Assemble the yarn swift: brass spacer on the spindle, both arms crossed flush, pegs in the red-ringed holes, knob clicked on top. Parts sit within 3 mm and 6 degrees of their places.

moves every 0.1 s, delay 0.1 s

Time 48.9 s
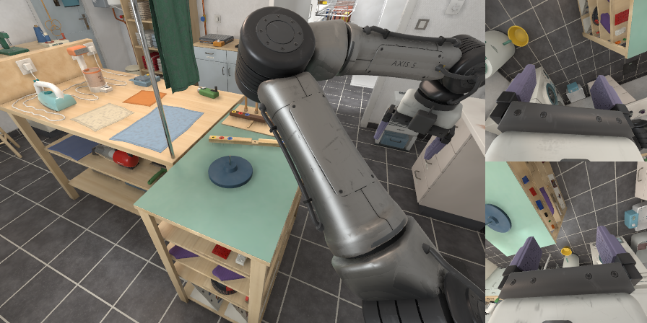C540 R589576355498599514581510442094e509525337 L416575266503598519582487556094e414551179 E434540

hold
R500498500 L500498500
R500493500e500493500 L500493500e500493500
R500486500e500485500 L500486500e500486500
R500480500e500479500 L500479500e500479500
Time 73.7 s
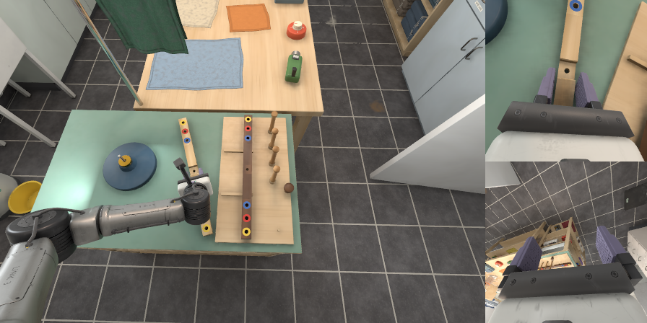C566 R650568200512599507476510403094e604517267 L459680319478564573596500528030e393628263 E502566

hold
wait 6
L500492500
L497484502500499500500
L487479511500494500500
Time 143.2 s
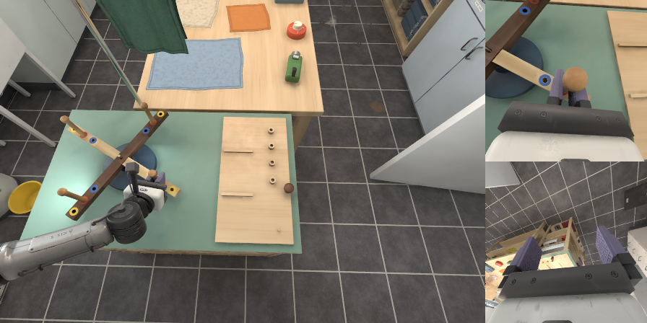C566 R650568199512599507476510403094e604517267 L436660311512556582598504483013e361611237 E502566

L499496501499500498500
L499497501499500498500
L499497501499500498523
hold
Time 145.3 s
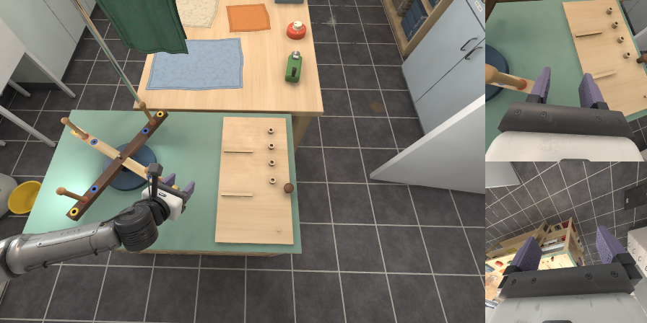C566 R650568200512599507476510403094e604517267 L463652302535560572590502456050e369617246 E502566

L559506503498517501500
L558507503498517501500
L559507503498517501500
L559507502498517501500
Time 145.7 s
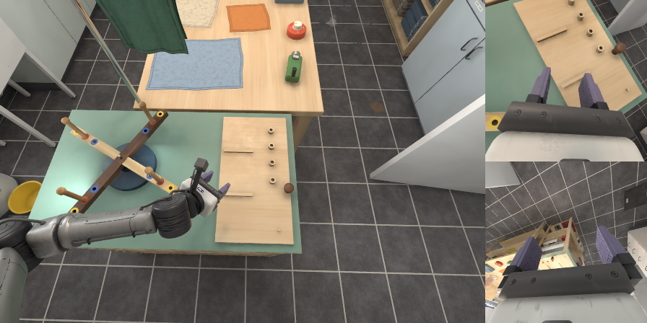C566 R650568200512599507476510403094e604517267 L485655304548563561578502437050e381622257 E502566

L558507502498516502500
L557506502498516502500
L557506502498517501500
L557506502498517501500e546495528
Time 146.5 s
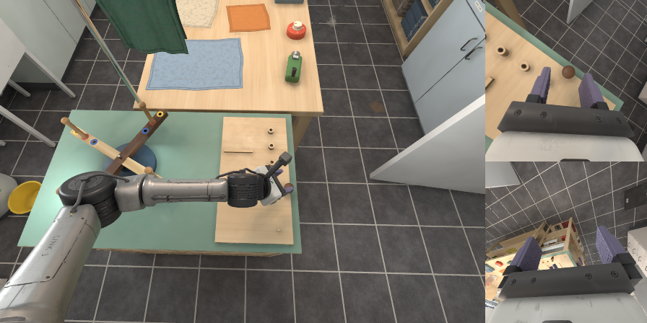C566 R650568200512599507476510403094e604517267 L533662305567568530541500409050e421621283 E502566

L508509500499502500500
hold
L500502500500500500500
L500500500
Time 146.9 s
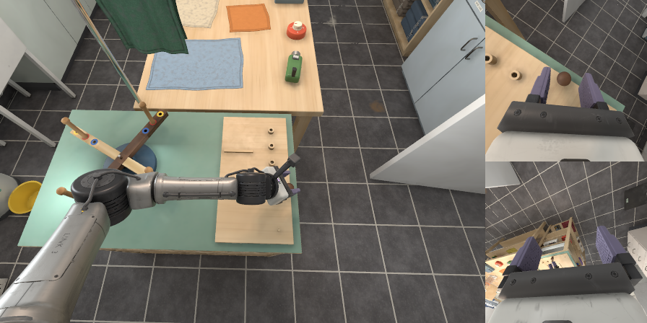C566 R650568200512599507476510403094e604517267 L535664305568568529540500408050e424621283 E502566

hold
hold
L502505501
L504512501
L507521501
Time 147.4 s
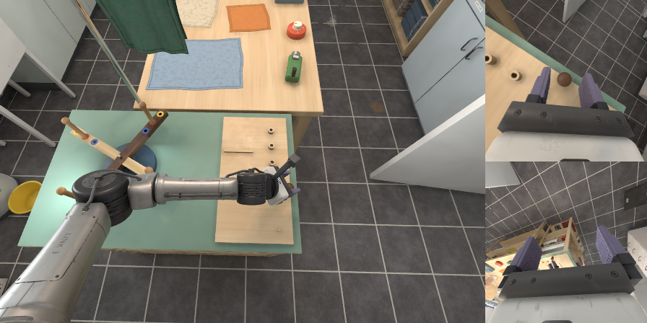C566 R650568200512599507476510403094e604517267 L536667305568568529540500408050e425622283 E502566

L508526502
L507524503500501500500
L505518502
L503512502
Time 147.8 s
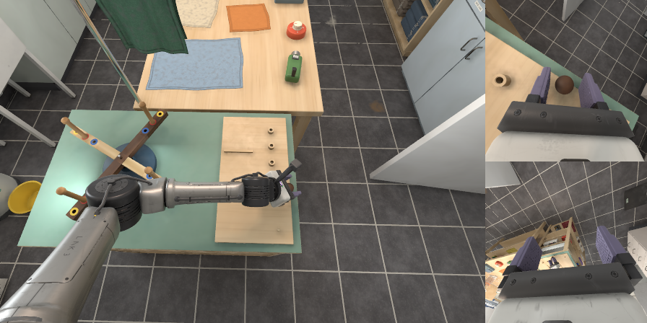C566 R650568199512599507476510403094e604517267 L539675306568568528539500408050e428625281 E502566

L503508501
L501504501
hold
hold
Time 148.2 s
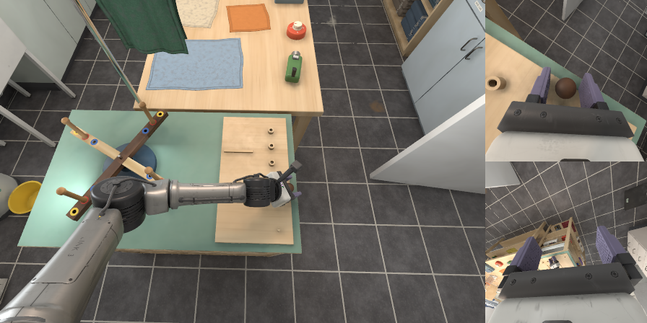C566 R650568200512599507476510403094e604517267 L540678307568568528539500408050e430626281 E502566

L500500500500500500460
L500500500500500500460
L500500500500500500460
hold
L500499500500500500460
L500499500500500500461
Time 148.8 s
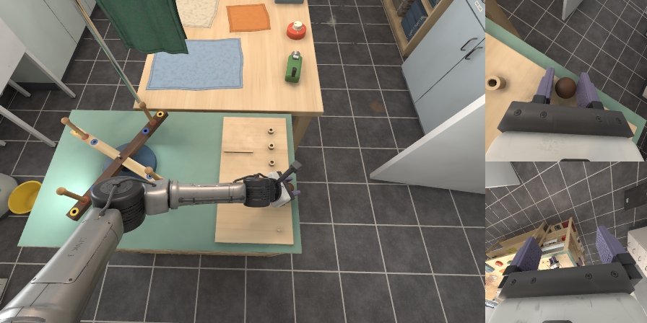C566 R650568200512599507476510403094e604517267 L540678307568568528539500408032e430626281 E502566

L500500500
hold
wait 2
L500492500
L499482500500499500500e495496503
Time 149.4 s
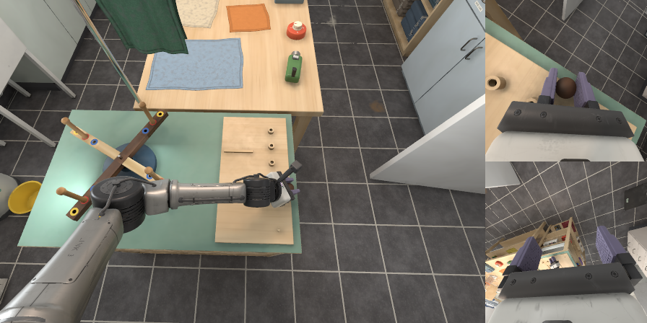C566 R650568199512599507476510403094e604517267 L540677306568568528539500408030e430625281 E502566

L495469502500498500500e490492505
L489460502500497500500
L479456504500494500500
L469459505500491500500
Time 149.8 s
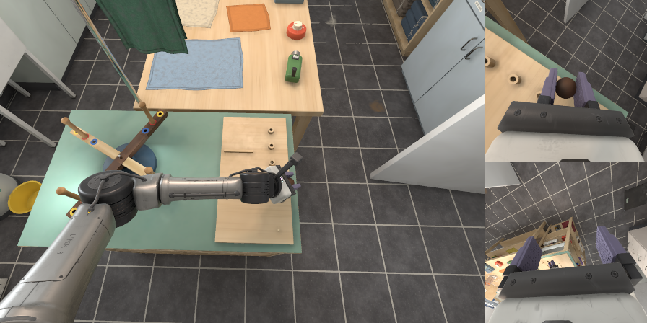C566 R650568200512599507476510403094e604517267 L535662307566568532544500410030e424621283 E502566

L457469506500488500500
L449480508500485500500e458498487
L444488508500484500500e456501482
L444490508500484500500e457499481
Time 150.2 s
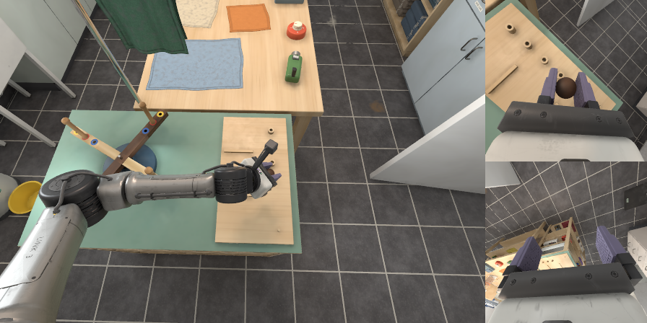C566 R650568199512599507476510403094e604517267 L515652310559568544561500420030e407619279 E502566

L443490509500484500500e458496480
L443490509500484500500
L443490508500483501500
L443490508500483501500
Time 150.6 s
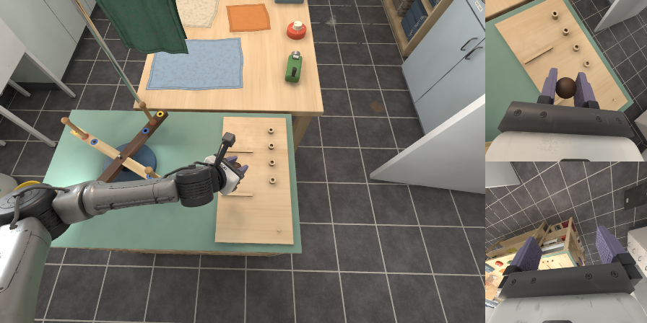C566 R650568200512599507476510403094e604517267 L491647314546568557578500437030e389616271 E502566

L443490508500484500500
L443490508500484500500
L443489508500484500500
L443489508500484500500
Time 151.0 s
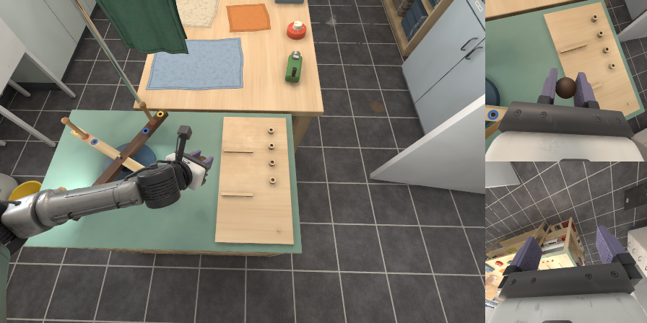C566 R650568200512599507476510403094e604517267 L467643317532568566590500457030e374609261 E502566

L442490508500483500500
L443490508500483501500
L443490507500484501500
L443489507501484500500
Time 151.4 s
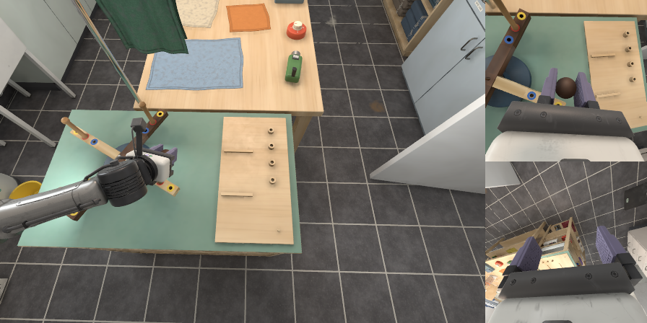C566 R650568200512599507476510403094e604517267 L443638321515568572598500479030e363600251 E502566

L442493507500484500500
L442499507500485500500
L444510506500486500500
L449520505500488500500
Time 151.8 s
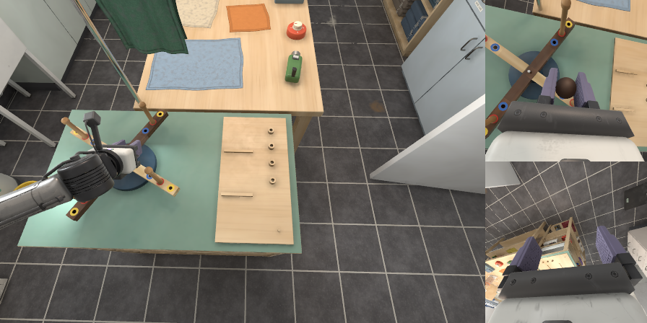C566 R650568199512599507476510403094e604517267 L418638323499568573600500501030e355592241 E502566

L458531505500492501500
L468535504500495501500
L480531502
L489521501
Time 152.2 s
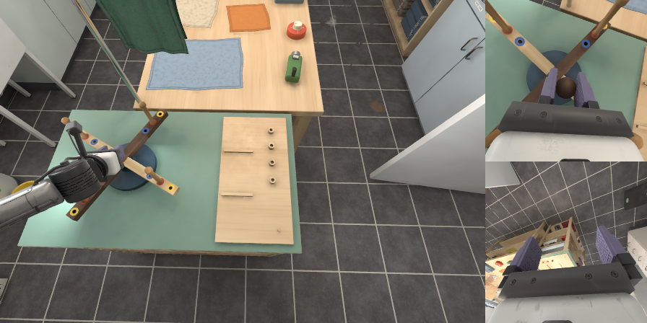C566 R650568199512599507476510403094e604517267 L405650325493568573600500510030e353592237 E502566

L495513501
L498508500
L499504500
L499501500
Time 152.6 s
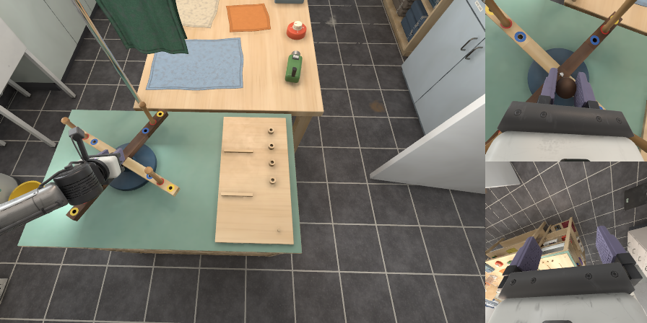C566 R650568200512599507476510403094e604517267 L403655325493568573600500510030e354594236 E502566

hold
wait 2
L498500505
L497501510
L496503514
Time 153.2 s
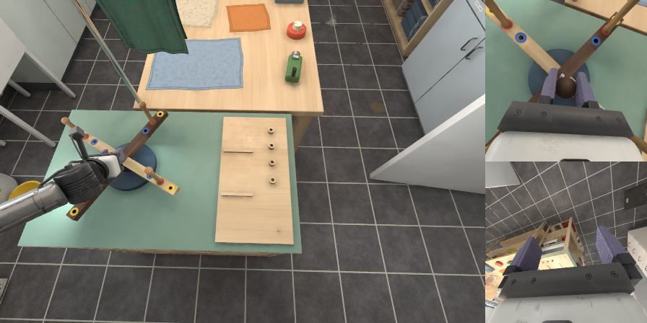C566 R650568200512599507476510403094e604517267 L402655327493568573600500510030e354594237 E502566

L495505515500500499500
L497506511
L499507504
L500507500
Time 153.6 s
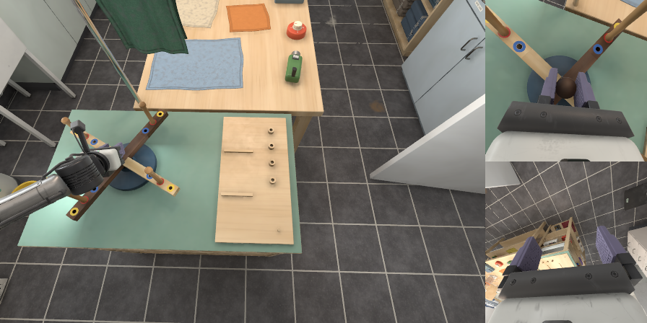C566 R650568200512599507476510403094e604517267 L401658332493568573600499510030e355596239 E502566

L500506500
L500503500
hold
hold
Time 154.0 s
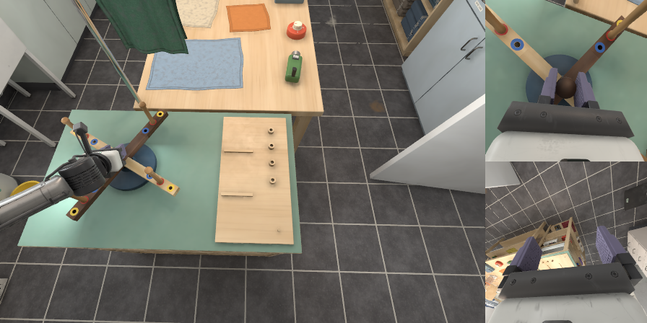C566 R650568200512599507476510403094e604517267 L401659332493568573600499510030e356597239 E502566

hold
L500505500
L500509500
L500511500
L500509500
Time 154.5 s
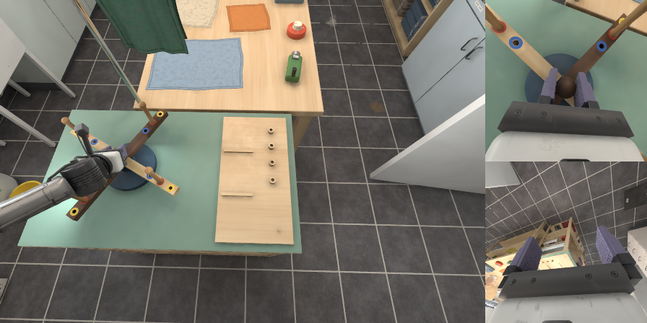C566 R650568199512599507476510403094e604517267 L401662332493568573600499510030e356599239 E502566

L500508500
L499510500
hold
hold
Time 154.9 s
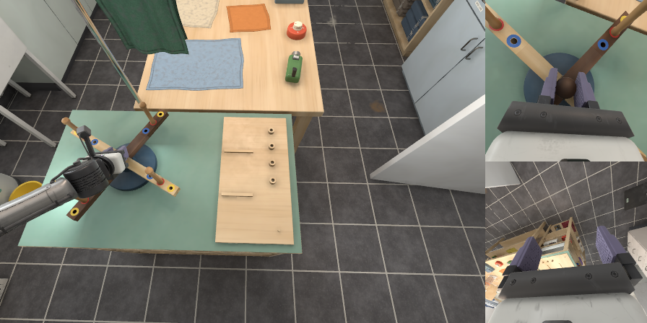C566 R650568200512599507476510403094e604517267 L401662332494567574600499509030e357599239 E502566

hold
L499506500
L499502500
L500500500
L500498500
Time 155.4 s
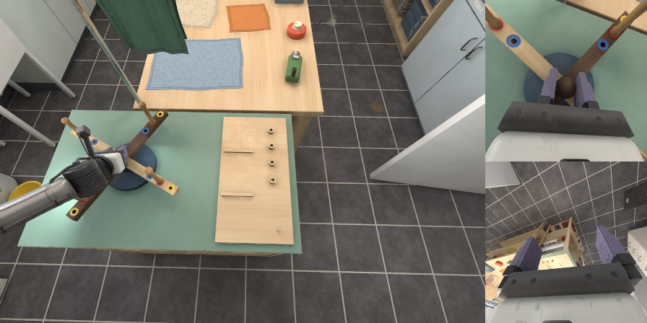C566 R650568199512599507476510403094e604517267 L401662332493568573600499510030e356599239 E502566

hold
L499497500
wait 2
L500498500
L500499500501500501518
hold
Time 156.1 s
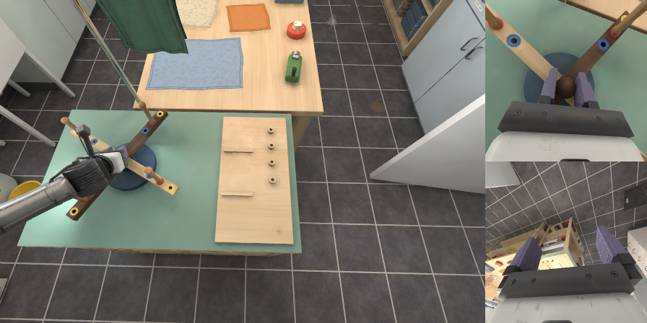C566 R650568200512599507476510403094e604517267 L401662332493568573600499510030e356599239 E502566

L499500500500500500500
hold
hold
hold
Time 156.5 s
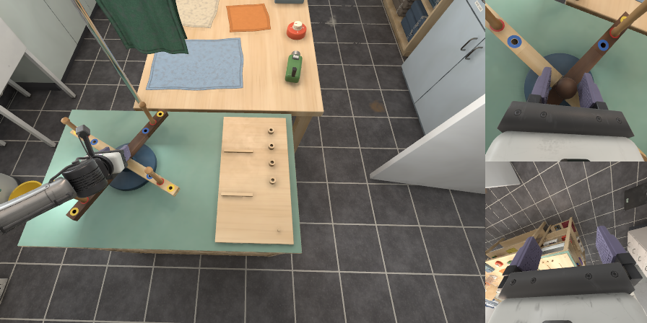C566 R650568200512599507476510403094e604517267 L400662332493568573600499510048e356599239 E502566

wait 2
L501496496
L501491492
L501484487
L502479484500500500540
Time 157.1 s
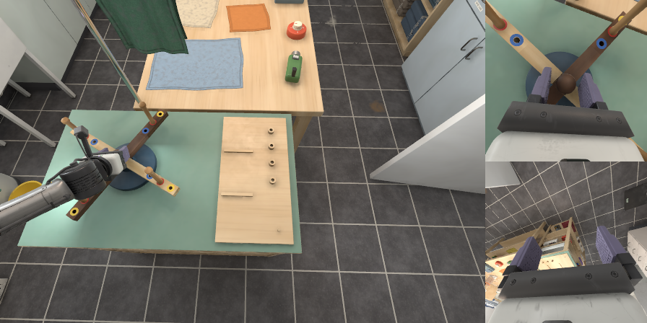C566 R650568200512599507476510403094e604517267 L401659329493568573600500510048e355596237 E502566

L502473483500500500540
L502468483500500500540
L502460482500500500540
L502453481
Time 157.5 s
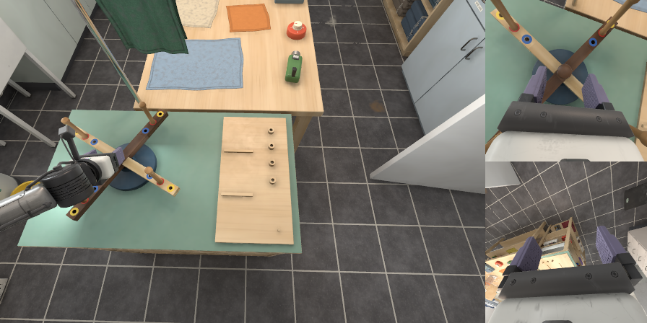C566 R650568199512599507476510403094e604517267 L402645321493568573600500510071e351587232 E502566

L502449481
L502451482
L502461482
L502474484
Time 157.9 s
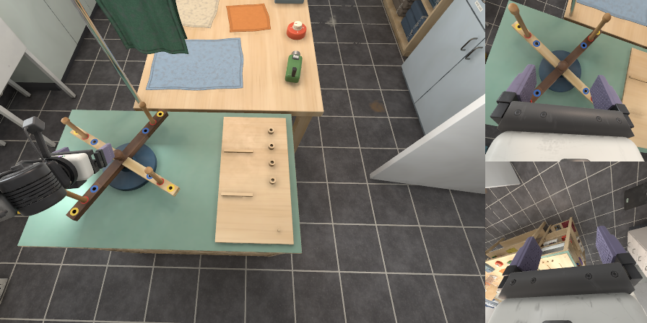C566 R650568200512599507476510403094e604517267 L403625313493568573600500510093e347576225 E502566

L502489489
L501500495
L500504498
hold
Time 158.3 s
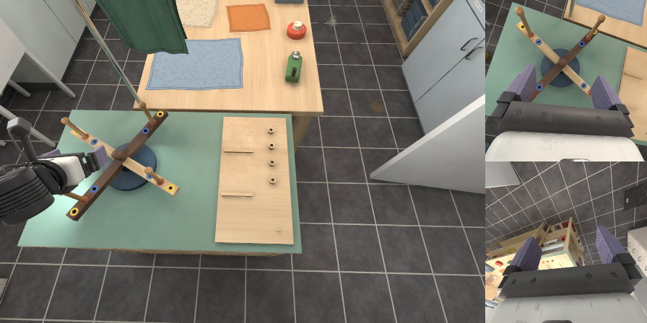C566 R650568199512599507476510403094e604517267 L403623310493568573600500510093e347574223 E502566

hold
hold
hold
hold
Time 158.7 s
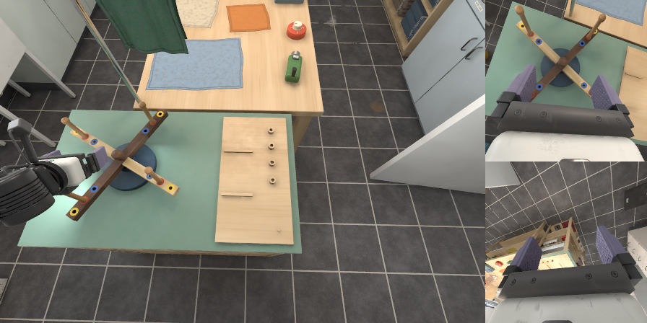C566 R650568200512599507476510403094e604517267 L403623310493568573600500510093e347574223 E502566

hold
hold
hold
hold
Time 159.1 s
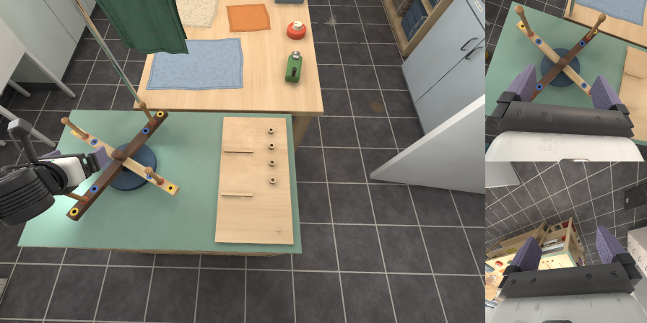C566 R650568200512599507476510403094e604517267 L403623310493568573600500510093e347574223 E502566

done
